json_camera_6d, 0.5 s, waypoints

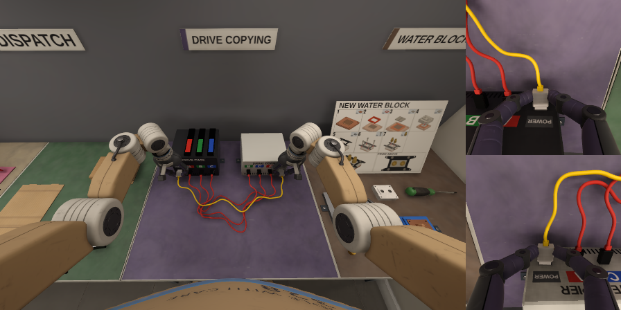R 200 73 727, -5 53 85, -100 -2 -4, 15, tips 0 -13 145, 0 19 146. L -221 76 725, 4 53 85, -100 5 1, 15, tips 0 12 145, 0 -20 146. Base. Head 0 50. Camera 658, 0 -64 -77
{"right": {"position": [0.200, 0.073, 0.727], "rotation": [0.004, 0.846, -0.533, -0.999, -0.021, -0.041], "gripper": 0.015, "thumb": [0.000, -0.013, 0.145], "index": [0.000, 0.019, 0.146]}, "left": {"position": [-0.221, 0.076, 0.725], "rotation": [0.034, 0.845, -0.533, -0.999, 0.049, 0.014], "gripper": 0.015, "thumb": [0.000, 0.012, 0.145], "index": [0.000, -0.020, 0.146]}, "base": [0.000, 0.000, 0.000], "head": [0.000, 0.873]}

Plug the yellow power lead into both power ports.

{"right": {"position": [0.200, 0.071, 0.728], "rotation": [0.004, 0.847, -0.531, -0.999, -0.021, -0.041], "gripper": 0.000, "thumb": [0.000, 0.026, 0.117], "index": [0.000, -0.035, 0.101]}, "left": {"position": [-0.221, 0.073, 0.726], "rotation": [0.035, 0.847, -0.531, -0.999, 0.050, 0.014], "gripper": 0.000, "thumb": [0.000, -0.026, 0.116], "index": [0.000, 0.035, 0.100]}, "base": [0.000, 0.000, 0.000], "head": [-0.001, 0.873]}
